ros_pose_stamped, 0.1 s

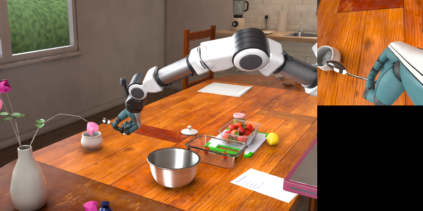R 995 241 133, 63 36 -68, -8 -85 -53, 0, tips 18 38 106, 19 50 107, 7 44 63, -10 43 55. Camera 103 1327 643, 52 -81 -28, -84 -54 0
pose: {position: {x: 0.9951, y: 0.2414, z: 0.1335}, orientation: {x: -0.908, y: 0.130, z: -0.315, w: 0.245}}
gripper: {position: 0.0000}
thumb: {thumb_x: 0.0181, thumb_y: 0.0380, thumb_z: 0.1059}
index: {index_x: 0.0194, index_y: 0.0499, index_z: 0.1075}
middle: {middle_x: 0.0066, middle_y: 0.0445, middle_z: 0.0632}
ring: {ring_x: -0.0101, ring_y: 0.0432, ring_z: 0.0553}

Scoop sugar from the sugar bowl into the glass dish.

pose: {position: {x: 1.0069, y: 0.2404, z: 0.1386}, orientation: {x: -0.872, y: 0.151, z: -0.349, w: 0.308}}
gripper: {position: 0.0005}
thumb: {thumb_x: 0.0202, thumb_y: 0.0497, thumb_z: 0.0990}
index: {index_x: 0.0216, index_y: 0.0399, index_z: 0.1006}
middle: {middle_x: 0.0066, middle_y: 0.0455, middle_z: 0.0622}
ring: {ring_x: -0.0101, ring_y: 0.0432, ring_z: 0.0552}
